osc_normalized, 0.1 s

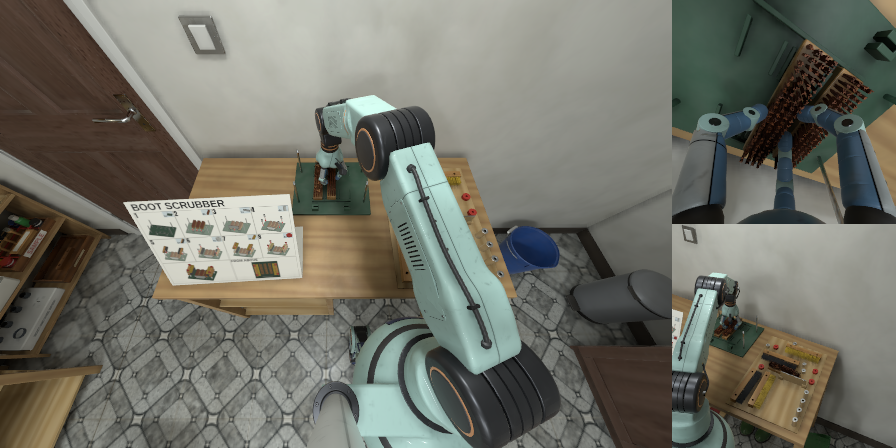R 606 236 58, 0 3 -100, -1 100 3, 35, tips 0 -30 147, 22 13 146, -18 12 147. Base. Head 0 62. Camera 34 210 741, 47 0 -88, 0 -100 0

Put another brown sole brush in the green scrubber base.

[0.001, 0.000, -0.011, 0.000, 0.000, 0.000, 0.72, 0.000, 0.000, 0.000, 0.000, 0.000, 0.000, 0.000, 0.000, 0.000, 0.000, 0.000, 0.000, 0.000, 0.000]
